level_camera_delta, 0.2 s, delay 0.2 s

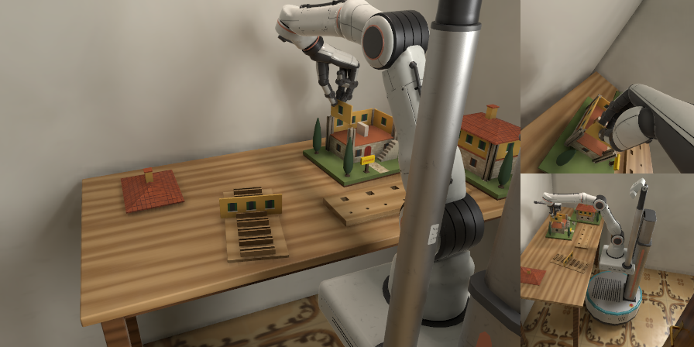R 229 416 1293, 12 99 2, 91 -12 40, 0, tips 21 55 176, 34 77 178, 9 77 178, -14 61 80, -31 57 74. Base. Camera 621, -1 46 89, 100 3 0

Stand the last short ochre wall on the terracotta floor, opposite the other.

R500508501501500499500t502514495i499493497m500494497r500500499l501501500 B500500500
